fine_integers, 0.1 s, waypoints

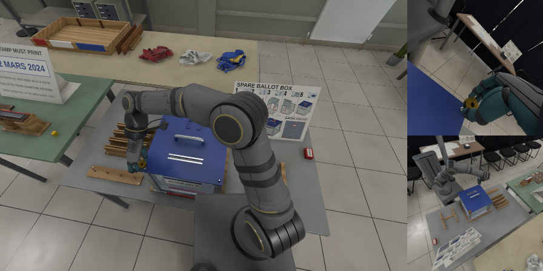R 254 367 281, 0 -1 -100, -95 30 0, 20, tips 13 22 104, 18 54 105, 3 55 105. Base. Head 0 56. Camera 11 160 820, 56 0 -83, 0 -100 0
25413,36741,28123,18540,-25323,68,2024,1340,2180,10417,1778,5389,10510,272,5539,10505,0,0,0,-9,9779

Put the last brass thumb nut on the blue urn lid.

25413,36741,27123,18435,-25413,107,604,1477,4477,9618,1686,3914,9945,348,4795,10200,62,-38,5,-131,9769
